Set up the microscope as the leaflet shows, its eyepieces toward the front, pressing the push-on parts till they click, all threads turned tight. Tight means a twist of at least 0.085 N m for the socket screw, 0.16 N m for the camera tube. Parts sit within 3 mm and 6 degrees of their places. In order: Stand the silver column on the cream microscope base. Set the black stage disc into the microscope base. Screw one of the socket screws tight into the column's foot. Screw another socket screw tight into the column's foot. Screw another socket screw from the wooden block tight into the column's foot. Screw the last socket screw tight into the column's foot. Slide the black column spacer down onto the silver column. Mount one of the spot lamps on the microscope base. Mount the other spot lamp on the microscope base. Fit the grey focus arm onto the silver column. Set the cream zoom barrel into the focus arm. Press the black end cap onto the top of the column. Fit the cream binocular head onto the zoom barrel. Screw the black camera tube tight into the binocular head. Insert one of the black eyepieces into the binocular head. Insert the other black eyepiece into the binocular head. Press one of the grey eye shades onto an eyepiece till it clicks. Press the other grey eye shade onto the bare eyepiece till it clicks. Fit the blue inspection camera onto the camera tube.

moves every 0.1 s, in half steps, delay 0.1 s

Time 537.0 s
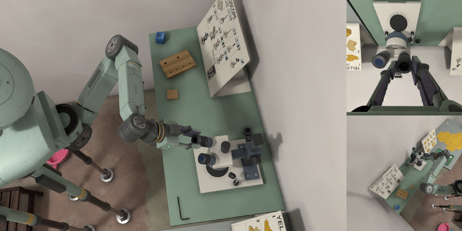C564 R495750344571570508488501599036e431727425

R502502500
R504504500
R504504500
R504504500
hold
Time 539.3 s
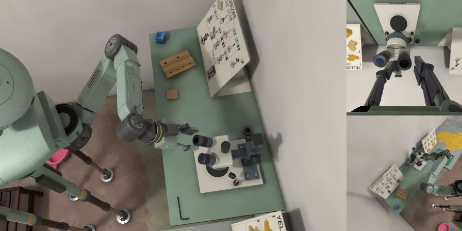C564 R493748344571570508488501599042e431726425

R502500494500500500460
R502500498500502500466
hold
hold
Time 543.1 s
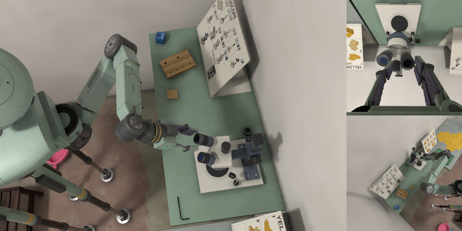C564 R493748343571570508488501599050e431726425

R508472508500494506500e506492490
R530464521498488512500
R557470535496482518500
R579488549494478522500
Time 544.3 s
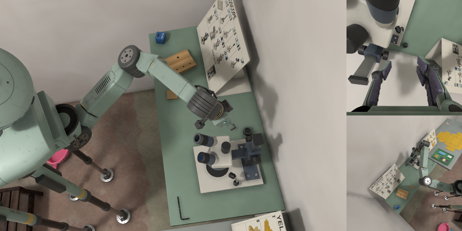C564 R530758366535592518452500588062e447732412

R563582535488478518500
R557588533488478516500
R553594531488478516500
R547598527486478516500
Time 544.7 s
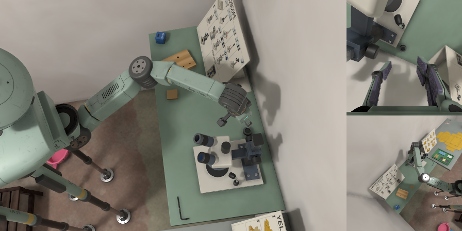C564 R544777374517598513438500578062e455741404

R540602521486476516500
R530606515484478514500
R520604510484478514500
R512590506488482512500
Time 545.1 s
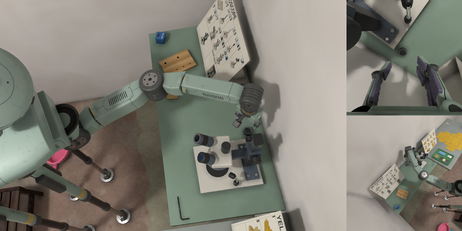C564 R550796378505600505427500569062e461752396

R508564502492488508500
R502532502496494502500
R500512500
hold
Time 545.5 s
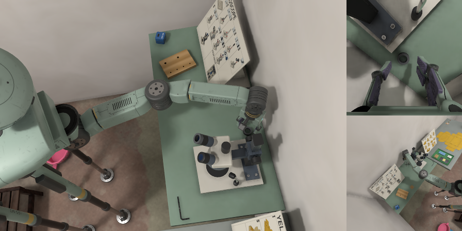C564 R551807378500600500422500562062e462756394

R500498498500500500500
R500500500
hold
R500502500
R502512500
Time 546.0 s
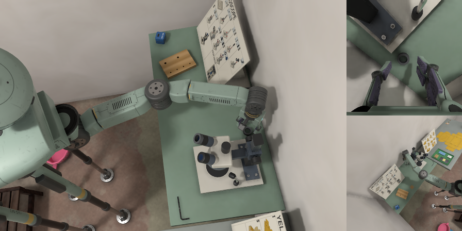C564 R551807378500600500422500562062e463756393

R504526498
R504540498
R504546498
R502536500
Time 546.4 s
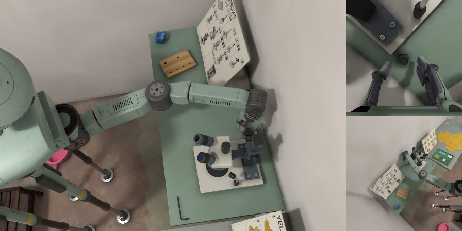C564 R552813378500600500422500563062e463760393

R500522500
R500510500
R500504500
hold
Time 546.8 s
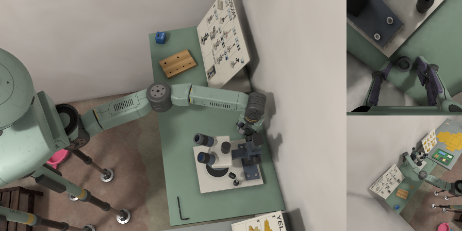C564 R552817378500600500422500562062e463762393

R500500500500500500464
hold
hold
hold
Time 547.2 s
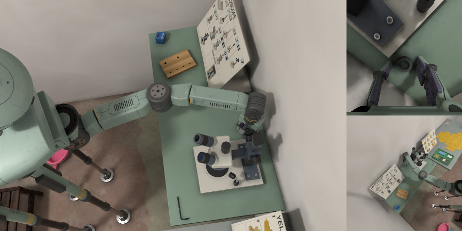C564 R552817378500600500422500562048e463762393

hold
hold
hold
hold
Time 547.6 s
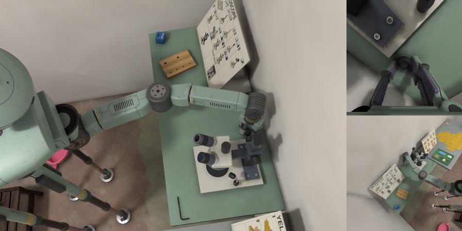C564 R552817378500600500422500562036e463762393

hold
hold
hold
hold
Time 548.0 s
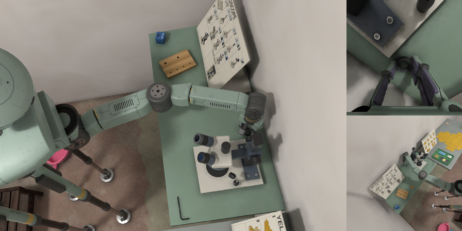C564 R552817378500600500422500562036e463762393

R500486500
R500468500502502498500
R500440500504506494500
R500416500508512492500
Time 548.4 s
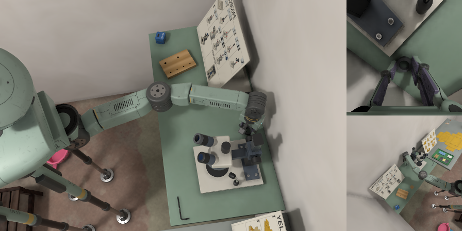C564 R552813378501600501422500563036e462758394

R498396500512516490500
R496390498512518488500
R494390496512518486500
R490390490512518486500e480448516
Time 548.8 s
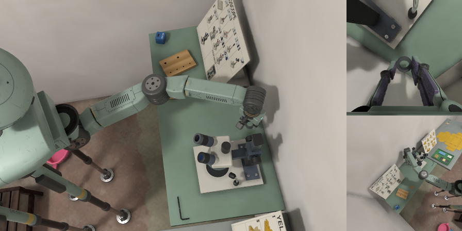C564 R551792378510599508430501572036e459747398

R480392484512518486500e480452518
R472396477510520486500
R461406471510518486500
R453408461510520486500
